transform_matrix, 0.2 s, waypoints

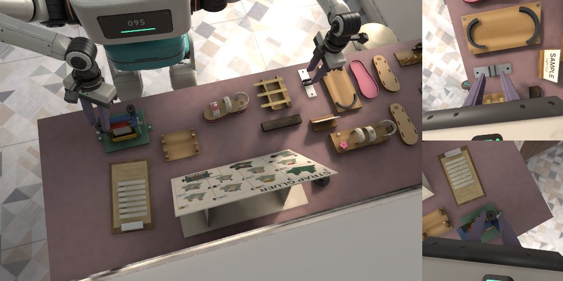R 376 -160 140, 27 -15 -95, -51 -86 -1, 35. L 261 582 65, 0 0 -100, 100 8 0, 38. Base. Camera 776 84 999, -32 9 -94, 16 99 4
right matrix: 0.817 -0.509 0.271 0.376 -0.488 -0.861 -0.146 -0.160 0.308 -0.013 -0.951 0.140; gripper: 0.035
left matrix: -0.081 0.997 0.001 0.261 0.997 0.081 -0.004 0.582 -0.004 0.001 -1.000 0.065; gripper: 0.038
base: 0.000 0.000 0.000

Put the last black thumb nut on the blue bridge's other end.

right matrix: 0.958 -0.081 0.274 0.374 -0.079 -0.997 -0.016 -0.164 0.275 -0.006 -0.962 0.140; gripper: 0.034
left matrix: -0.082 0.997 0.001 0.261 0.997 0.082 -0.002 0.582 -0.002 0.001 -1.000 0.065
